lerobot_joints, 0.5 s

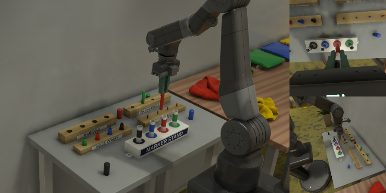R joints 4 27 94 0 59 -5, 490 -94 209, 0 0 -100, 1 -100 0, 13. Torso joints 492. Base. Camera -517 1135 960, 60 -67 -44, -72 -69 8
{"j1.pos": 3.9, "j2.pos": 26.8, "j3.pos": 93.7, "j4.pos": 0.3, "j5.pos": 59.2, "j6.pos": -4.5, "grip.pos": 12, "t1.pos": 492.0, "forward.pos": 0.0, "left.pos": 0.0, "turn_left.pos": 0.0}

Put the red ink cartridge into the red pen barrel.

{"j1.pos": 3.4, "j2.pos": 24.2, "j3.pos": 98.0, "j4.pos": 0.3, "j5.pos": 57.9, "j6.pos": -4.0, "grip.pos": 10, "t1.pos": 492.0, "forward.pos": -0.1, "left.pos": 0.2, "turn_left.pos": 0.0}
